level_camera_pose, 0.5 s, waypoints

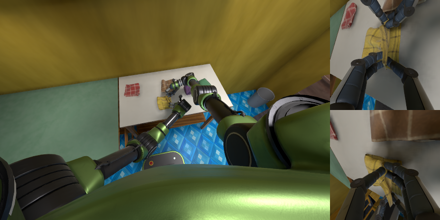R 25 812 563, -51 84 -17, 83 54 16, 0, tips 0 -7 146, 12 7 147, -12 5 148. L 52 818 462, -58 68 45, 81 54 22, 0, tips 0 6 146, 12 -9 148, -12 -7 147. Base. Head -11 63. Camera 853, 0 89 45, 100 0 0
R506703391449584483583554516000t500500500i500500500m500500500 L513705366442568545581554522000t500500500i500500500m500500500 B500500500 E500500

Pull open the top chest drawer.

R508703391457590488588544517031t500483500i500516499m500518499 L515705365445570545583552522031t500518499i500486498m500483499
